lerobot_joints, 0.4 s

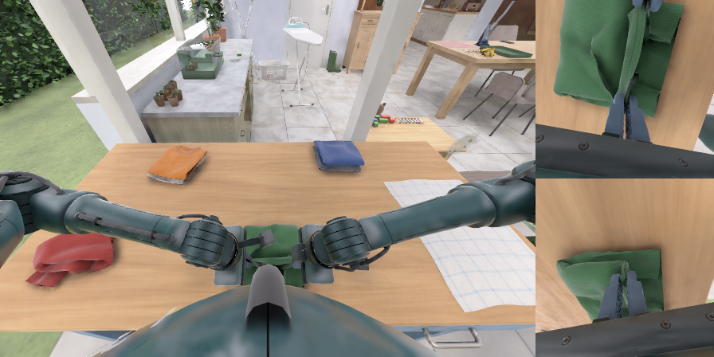R joints 79 39 -112 133 -134 65 13, 316 -74 874, 24 24 -94, -97 -1 -24, 9. L joints 72 36 -105 132 45 -72 13, 312 52 875, 24 -23 -94, -97 -1 -24, 5. Torso joints 433. Base. Head 0 45. Camera 111 0 1364, 71 0 -70, 0 -100 0
{"right_j1.pos": 79.3, "right_j2.pos": 39.2, "right_j3.pos": -112.3, "right_j4.pos": 133.5, "right_j5.pos": -134.2, "right_j6.pos": 64.9, "right_j7.pos": 13.2, "right_grip.pos": 8, "left_j1.pos": 72.0, "left_j2.pos": 35.6, "left_j3.pos": -104.6, "left_j4.pos": 132.2, "left_j5.pos": 45.1, "left_j6.pos": -72.1, "left_j7.pos": 13.2, "left_grip.pos": 4, "t1.pos": 433.2, "forward.pos": 0.0, "left.pos": 0.0, "turn_left.pos": 0.0, "pan.pos": 0.1, "tilt.pos": 44.7}

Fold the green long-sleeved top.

{"right_j1.pos": 77.9, "right_j2.pos": 38.7, "right_j3.pos": -113.4, "right_j4.pos": 132.1, "right_j5.pos": -136.3, "right_j6.pos": 63.9, "right_j7.pos": 13.5, "right_grip.pos": 8, "left_j1.pos": 70.4, "left_j2.pos": 35.4, "left_j3.pos": -105.5, "left_j4.pos": 130.9, "left_j5.pos": 43.0, "left_j6.pos": -71.2, "left_j7.pos": 13.1, "left_grip.pos": 4, "t1.pos": 446.4, "forward.pos": 0.0, "left.pos": 0.0, "turn_left.pos": 0.0, "pan.pos": 0.1, "tilt.pos": 44.7}
